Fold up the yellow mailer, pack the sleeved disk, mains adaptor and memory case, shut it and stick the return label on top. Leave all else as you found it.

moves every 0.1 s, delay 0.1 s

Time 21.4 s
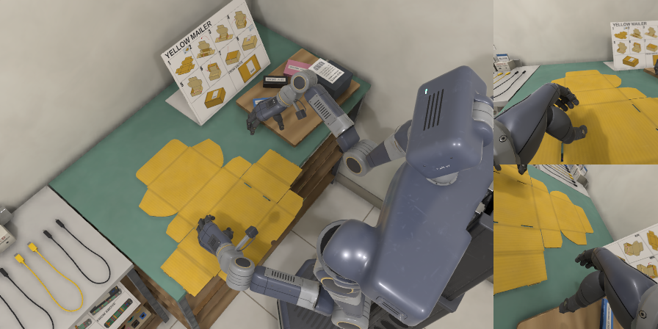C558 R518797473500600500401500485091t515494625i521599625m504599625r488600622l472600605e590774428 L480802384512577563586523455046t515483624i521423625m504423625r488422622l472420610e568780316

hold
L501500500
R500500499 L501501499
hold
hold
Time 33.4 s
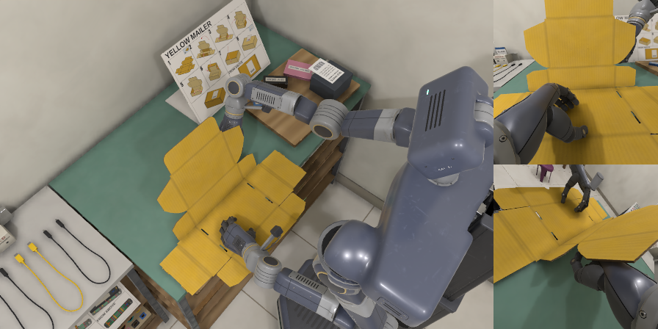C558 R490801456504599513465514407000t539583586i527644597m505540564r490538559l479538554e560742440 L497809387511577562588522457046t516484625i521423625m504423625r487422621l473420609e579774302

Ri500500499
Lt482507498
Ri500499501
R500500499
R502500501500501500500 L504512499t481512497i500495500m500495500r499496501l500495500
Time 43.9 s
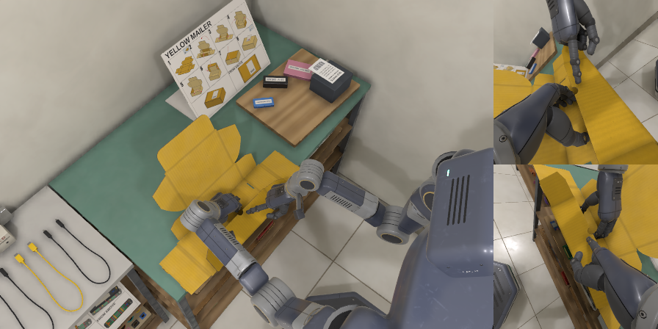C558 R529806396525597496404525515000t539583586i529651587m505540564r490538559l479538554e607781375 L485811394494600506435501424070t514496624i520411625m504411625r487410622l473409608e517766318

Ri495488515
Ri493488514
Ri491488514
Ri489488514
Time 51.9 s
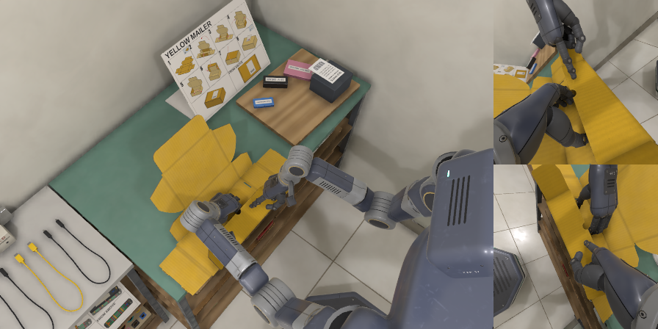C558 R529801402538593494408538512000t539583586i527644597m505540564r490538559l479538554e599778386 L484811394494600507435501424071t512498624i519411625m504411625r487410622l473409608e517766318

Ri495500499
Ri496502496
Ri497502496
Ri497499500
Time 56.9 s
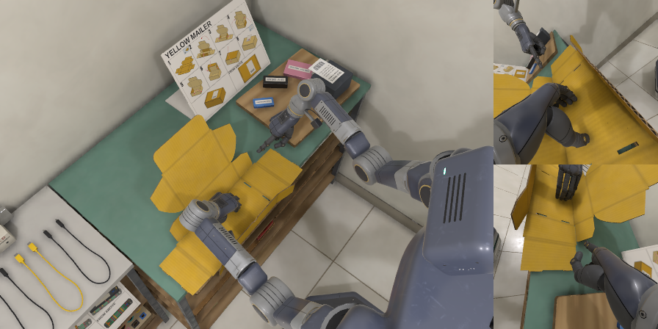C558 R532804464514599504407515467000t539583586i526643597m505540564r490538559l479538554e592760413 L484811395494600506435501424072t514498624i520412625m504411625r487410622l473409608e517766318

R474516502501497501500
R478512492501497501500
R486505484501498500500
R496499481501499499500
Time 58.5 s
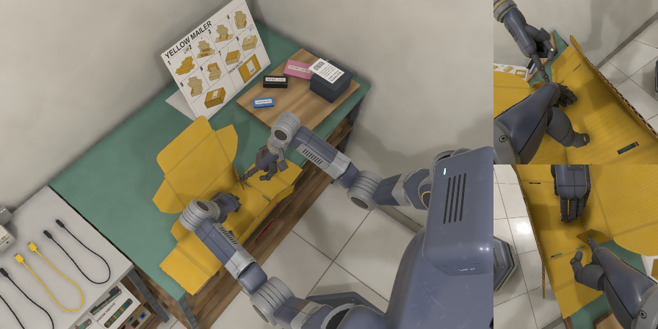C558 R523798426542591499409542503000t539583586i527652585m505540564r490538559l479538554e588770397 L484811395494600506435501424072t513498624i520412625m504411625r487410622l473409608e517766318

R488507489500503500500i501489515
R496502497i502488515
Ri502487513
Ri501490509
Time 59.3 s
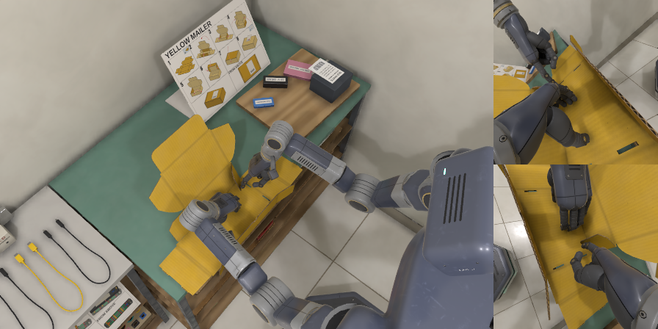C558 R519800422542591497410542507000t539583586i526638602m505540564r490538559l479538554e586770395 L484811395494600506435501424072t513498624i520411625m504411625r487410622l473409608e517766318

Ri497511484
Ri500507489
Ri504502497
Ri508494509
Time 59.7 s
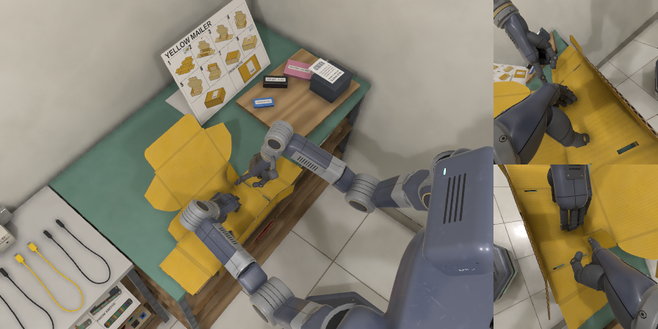C558 R519800422542591497410542507000t539583586i523651585m505540564r490538559l479538554e586770395 L484811395494600506435501424072t513498624i520411625m504411625r487410622l473409608e517766318

R499500500i510491513
R496501500i508489513
R493502499i502487514
R492502499i495493507
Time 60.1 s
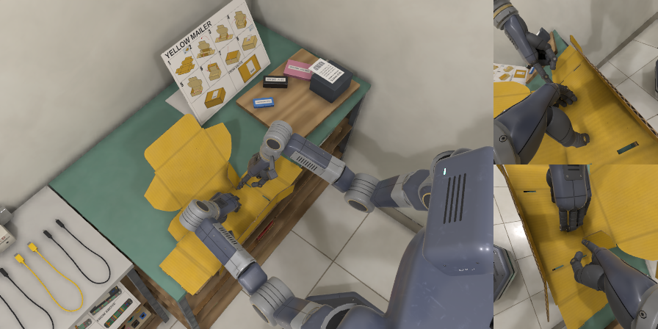C558 R518800422542591497410542507000t539583586i534640600m505540564r490538559l479538554e585770395 L484811395494600506435501424072t513498624i520411625m504411625r487410622l473409608e517766318

R493502499500499500500i488500499
R495501500i487506493
Ri488508490
Ri492512485
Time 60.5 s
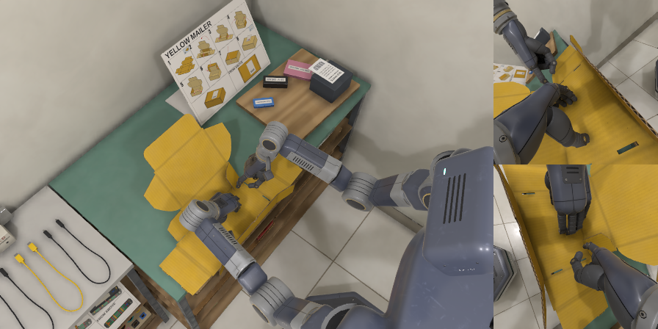C558 R515801422542591497410542506000t539583586i521638602m505540564r490538559l479538554e583769396 L484811395494600506435501424072t514498624i520411625m504411625r487410622l473409608e517766318

Ri501512485
Ri512508490
Ri514502498
Ri513495508
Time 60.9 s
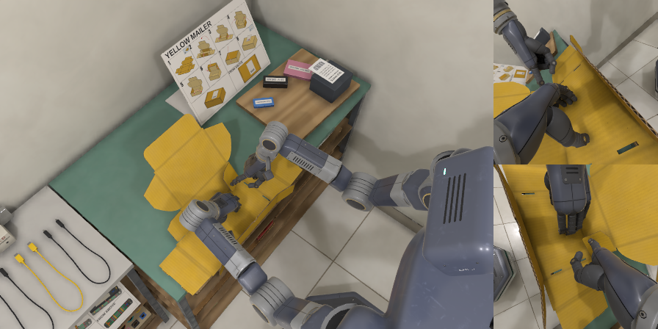C558 R515801422542591497409542506000t539583586i525650587m505540564r490538559l479538554e583769396 L484811395494600506435501424072t513498624i520411625m504411625r487410622l473409608e517766318

Ri513493508
R498502500i507491510
R496503500i497490512
R495503500i486491510
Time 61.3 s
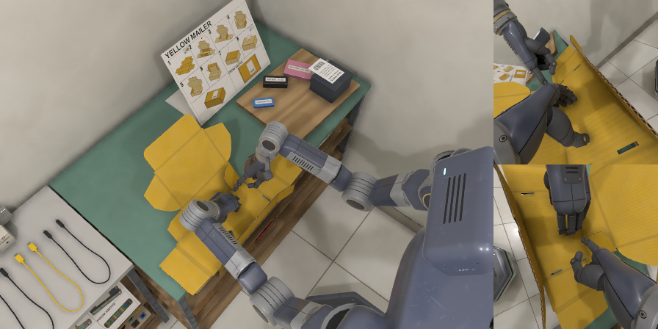C558 R515801422542591497409542506000t539583586i538641598m505540564r490538559l479538554e583768396 L484811395494600506435501424072t513498624i520411625m504411625r487410622l473409608e517766318

R495502500i486495506
R497502500i487503496
Ri488508490
Ri493508490
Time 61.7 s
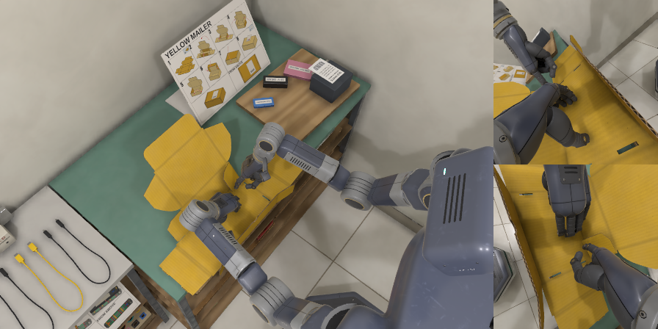C558 R513802422542591497409542506000t539583586i521637604m505540564r490538559l479538554e582768396 L484811395494600506435501424072t513498624i520411625m504411625r487410622l473409608e517766318

Ri503510489
Ri515511486
Ri515509488
Ri514502495
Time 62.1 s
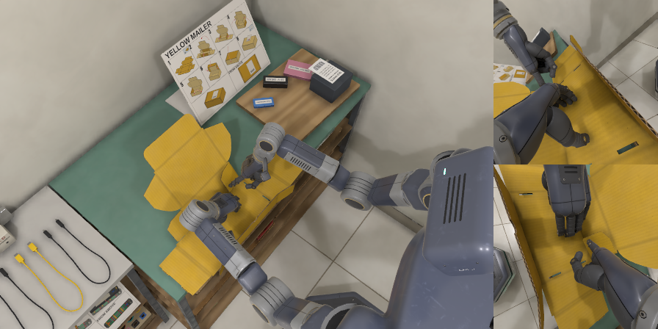C558 R513802422542591497409542506000t539583586i526649589m505540564r490538559l479538554e582768396 L484811395494600506435501424072t513498624i520411625m504411625r487410622l473409608e517766318

Ri512499498
R500499500i505494508
R506495502i494489515
R513490505500499500500i485490514
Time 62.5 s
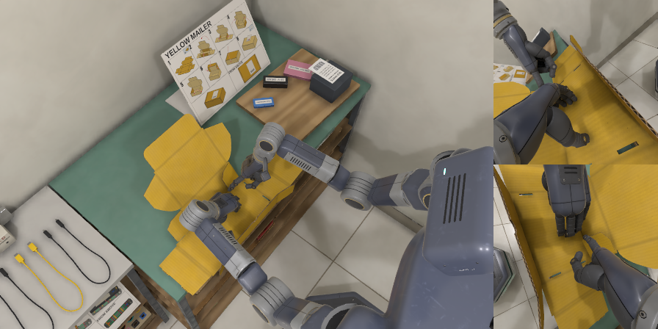C558 R513802422542591497409542506000t539583586i538647590m505540564r490538559l479538554e582768396 L484811395494600506435501424072t514498624i520411625m504411625r487410622l473409608e517766318

R518490509500498499500i485488514
R520492515500497499500i485488513
R520495521500496498500i485488513
R519499525501495497500i485488512
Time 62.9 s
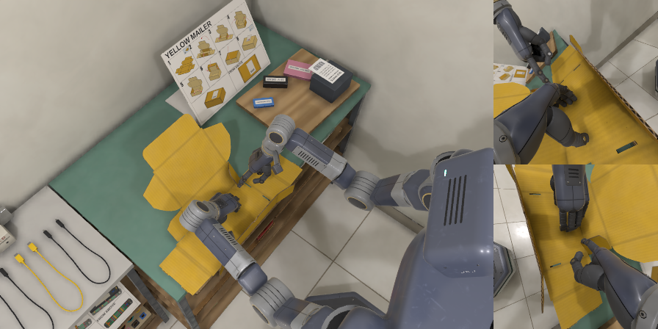C558 R520796425539592500408539499000t539583586i536642598m505540564r490538559l479538554e585769397 L484811394494600506435501424071t513497624i520410625m504411625r487410622l473409608e517766318

R517502529501494497500i486490510
R515504532501493497500i486492508
R516503532501491498500i486497504
R518501529501490499500i487504497
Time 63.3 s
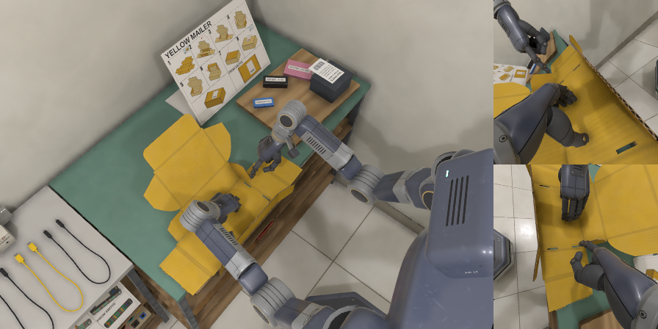C558 R527794436536593505408536484000t539583586i533633606m505540564r490538559l479538554e588767401 L484811395494600506435501424071t513497624i519411625m504411625r487410622l473409608e517766318

R526493522500488501500i488514486
R536484514499487504500i497511488
R543484504499485505500i503504496
R546488497499484504500i507500500
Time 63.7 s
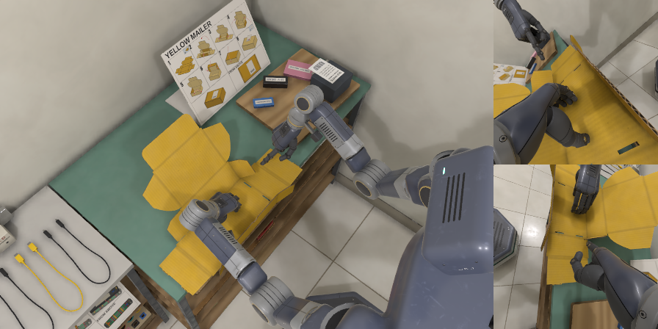C558 R539790445529595511411531466000t539583586i520646594m505540564r490538559l479538554e593767405 L484811395494600506435501424072t514498624i520412625m504411625r487410622l473409608e517766318

R544494491499484502500e524509495
R540501486499484500500e534507498
R531510482501485497500i501502497e533507496
R520518480502488495500e522509488
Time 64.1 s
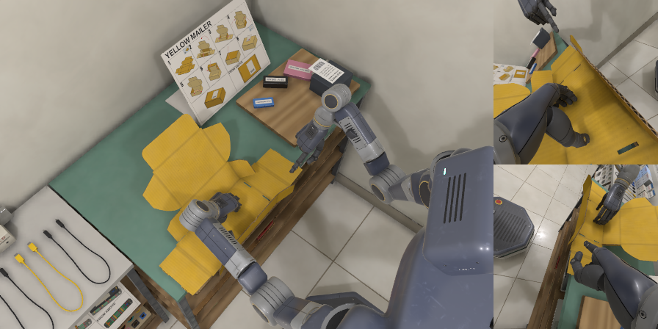C558 R557789441523596517421529445000t539583586i526643598m505540564r490538559l479538554e605771403 L484811395494600506435501424072t514498624i520412625m504411625r487410622l473409608e517766318

R506523482503491494500
R494525486504493495500
R485525489504493495500
R481524491504494495500
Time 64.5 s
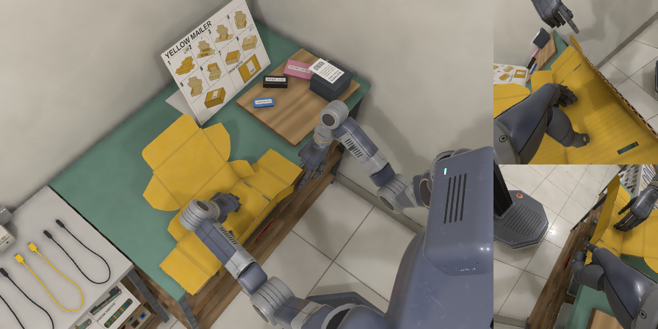C558 R559799434527593526432537437000t539583586i526643597m505540564r490538559l479538554e611775397 L484811395494600506435501424072t513498624i520412625m504411625r487410622l473409608e517766318

R486515495503496497500
R495505498
hold
hold
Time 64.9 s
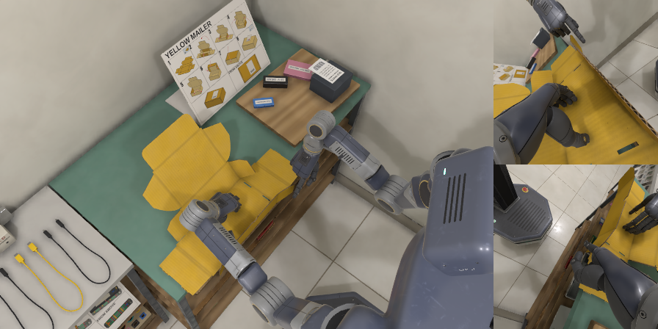C558 R554804432529591530437542435000t539583586i526643597m505540564r490538559l479538554e609775396 L484811395494600506435501424072t513498624i520411625m504411625r487410622l473409608e517766318

R491501506
R483502513
R478502517
R476502517500499500500i501505494
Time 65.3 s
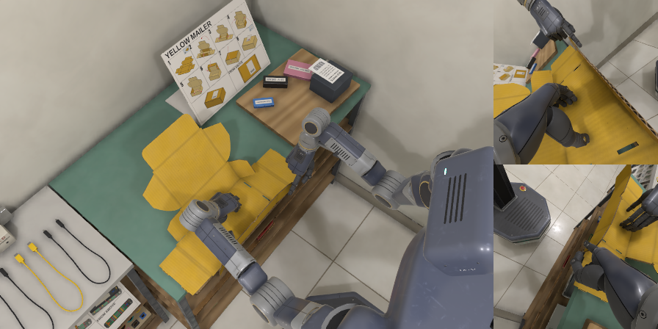C558 R550804436529591530437542435000t539583586i527643597m505540564r490538559l479538554e607773399 L484811395494600506435501424072t513498624i520411625m504411625r487410622l473409608e517766318

R472501515500498500500i501505493
R468501511500497500500i500505493
R464501502499496499500i498505493
R464501494497496496500i495505493
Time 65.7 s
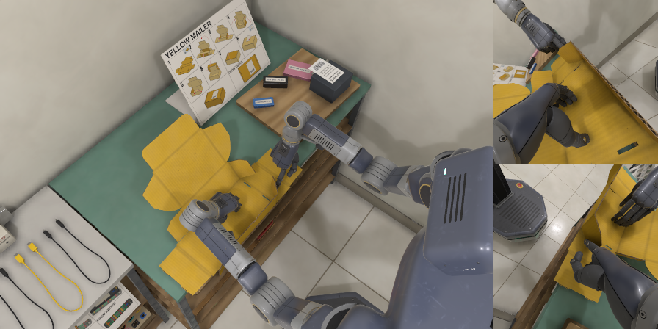C558 R537805442529591530440542432000t539583586i529647593m505540564r490538559l479538554e599767408 L484811395494600506435501424072t513498624i520412625m504411625r487410622l473409608e517766318

R469501482494500492500i494505493
R475502474491504489500i495503494
R484502471491505490500i498501498
R493502472493504492500i503494507
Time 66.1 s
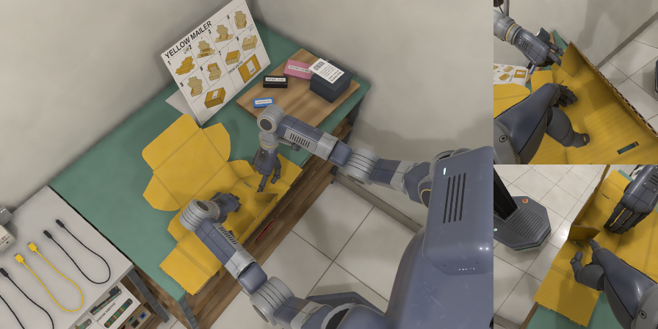C558 R525806433541589521445542428000t539583586i522650587m505540564r490538559l479538554e584758411 L484811395494600506435501424072t514498624i520411625m504411625r487410622l473409608e517766318

R499501477496502495500i507488515
R502501483498501498500i511487515
R502501491i511491510
Ri507494506
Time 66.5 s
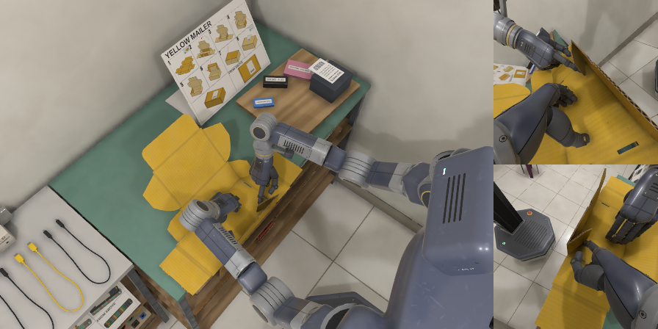C558 R525806424547587514445542428000t539583586i531638602m505540564r490538559l479538554e581759408 L484811395494600506435501424072t514498624i520411625m504411625r487410622l473409608e517766318

R501500500i500502499
Ri491509491
Ri488511488
Ri487506493
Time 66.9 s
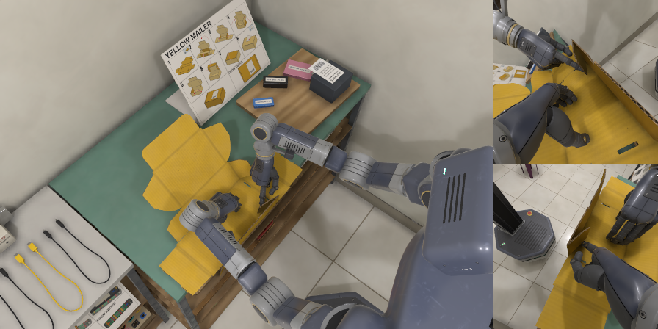C558 R525806424547587514445542428000t539583586i528642599m505540564r490538559l479538554e581759408 L484811395494600506435501424072t514498624i520411625m504411625r487410622l473409608e517766318

Ri489505492
Ri496504493
Ri507504493
Ri514503495
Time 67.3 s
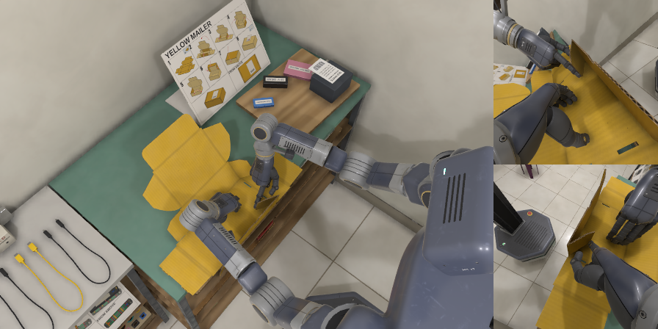C558 R525806424547587514445542428000t539583586i516648590m505540564r490538559l479538554e581759408 L484811395494600506435501424072t514498624i520411625m504411625r487410622l473409608e517766318

Ri514504494
Ri514503493
Ri513501496
R500500499i508498501
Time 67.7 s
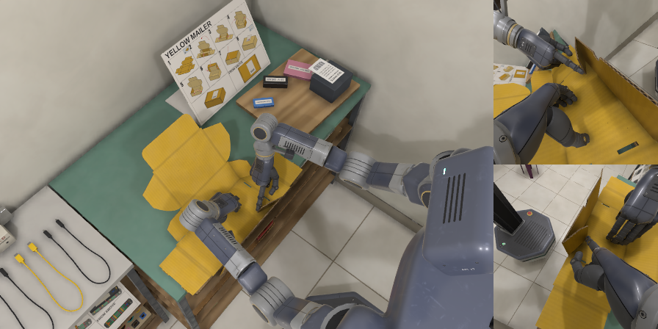C558 R525806424547587514445542428000t539583586i533651586m505540564r490538559l479538554e581759408 L484811395494600506435501424072t514498624i520411625m504411625r487410622l473409608e517766318

Ri498497505
Ri487492512
Ri485489515
Ri485488514
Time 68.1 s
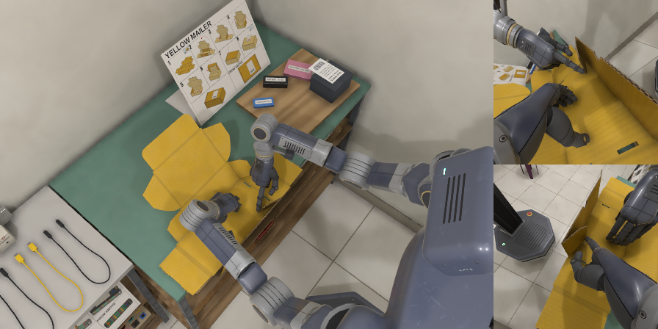C558 R525806424547587514445542428000t539583586i528646593m505540564r490538559l479538554e581759407 L484811395494600506435501424072t514498624i520411625m504411625r487410622l473409608e517766318

Ri488488511
Ri495493507
Ri507501500
Ri514511490
